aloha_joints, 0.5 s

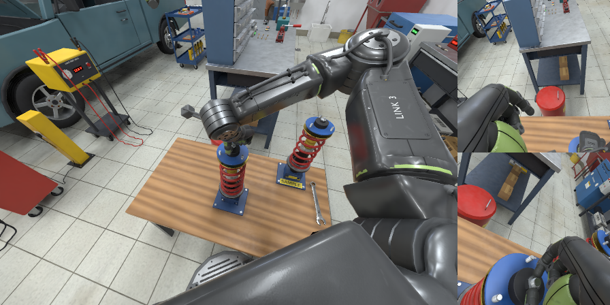R joints 110 32 -109 125 74 -101 138, 416 -159 1028, 0 1 -100, 66 -75 -1, 6, tips 17 32 106, 18 62 108, 6 44 63, -10 42 56, -22 42 51. L joints 123 18 -61 84 95 -96 71, 404 -35 1403, -8 -36 -93, -98 20 0, 44, tips 15 -6 124, 15 -87 126, 6 -43 74, -10 -40 66, -22 -39 60. Torso joints 459. Base. Camera 95 -27 1423, 60 -22 -77, -34 -94 0
[2.155, 0.306, -1.066, 1.469, 1.658, -1.668, 1.247, 0.46, 0.015, -0.006, 0.124, 0.015, -0.087, 0.126, 0.006, -0.043, 0.074, -0.010, -0.040, 0.066, -0.022, -0.039, 0.060, 1.914, 0.567, -1.911, 2.176, 1.294, -1.757, 2.405, 0.06, 0.017, 0.032, 0.106, 0.018, 0.062, 0.108, 0.006, 0.044, 0.063, -0.010, 0.042, 0.056, -0.022, 0.042, 0.051, 0.459, 0.000, 0.000, 0.000]

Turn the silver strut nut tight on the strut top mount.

[2.156, 0.306, -1.066, 1.468, 1.658, -1.668, 1.247, 0.46, 0.014, -0.006, 0.125, 0.015, -0.087, 0.126, 0.006, -0.043, 0.074, -0.010, -0.040, 0.065, -0.021, -0.039, 0.060, 1.971, 0.449, -1.988, 2.057, 1.491, -1.780, 2.662, 0.00, 0.018, 0.036, 0.103, 0.019, 0.054, 0.104, 0.006, 0.044, 0.063, -0.010, 0.042, 0.056, -0.022, 0.042, 0.052, 0.458, 0.000, 0.000, 0.000]
